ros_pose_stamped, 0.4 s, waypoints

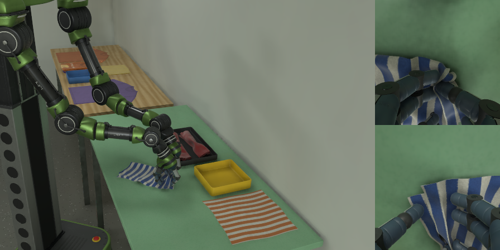R 642 -52 23, -5 11 -99, -100 4 5, 34, tips 0 -26 145, 12 25 146, -12 25 147. L 630 25 26, -6 -9 -99, 98 -20 -4, 0, tips 0 6 142, 12 -5 144, -12 -6 144. Base. Camera 1128 -1476 1014, -24 87 -43, 96 28 3
right_pose: {position: {x: 0.6424, y: -0.0524, z: 0.0228}, orientation: {x: -0.689, y: 0.722, z: 0.057, w: 0.020}}
right_gripper: {position: 0.0336}
right_thumb: {thumb_x: 0.0000, thumb_y: -0.0259, thumb_z: 0.1452}
right_index: {index_x: 0.0115, index_y: 0.0247, index_z: 0.1464}
right_middle: {middle_x: -0.0115, middle_y: 0.0248, middle_z: 0.1466}
left_pose: {position: {x: 0.6303, y: 0.0254, z: 0.0257}, orientation: {x: 0.772, y: 0.634, z: -0.050, w: 0.017}}
left_gripper: {position: 0.0000}
left_thumb: {thumb_x: 0.0000, thumb_y: 0.0065, thumb_z: 0.1420}
left_index: {index_x: 0.0115, index_y: -0.0055, index_z: 0.1439}
left_middle: {middle_x: -0.0115, middle_y: -0.0056, middle_z: 0.1442}
base: {forward: 0.0000, left: 0.0000, turn_left: 0.000}

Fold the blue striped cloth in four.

right_pose: {position: {x: 0.6423, y: -0.0524, z: 0.0198}, orientation: {x: -0.690, y: 0.721, z: 0.057, w: 0.020}}
right_gripper: {position: 0.0338}
right_thumb: {thumb_x: 0.0000, thumb_y: -0.0260, thumb_z: 0.1451}
right_index: {index_x: 0.0115, index_y: 0.0248, index_z: 0.1464}
right_middle: {middle_x: -0.0115, middle_y: 0.0245, middle_z: 0.1465}
left_pose: {position: {x: 0.6301, y: 0.0252, z: 0.0257}, orientation: {x: 0.772, y: 0.634, z: -0.050, w: 0.017}}
left_thumb: {thumb_x: 0.0000, thumb_y: -0.0065, thumb_z: 0.1353}
left_index: {index_x: 0.0115, index_y: 0.0041, index_z: 0.1397}
left_middle: {middle_x: -0.0115, middle_y: 0.0052, middle_z: 0.1392}
base: {forward: 0.0000, left: 0.0001, turn_left: 0.000}
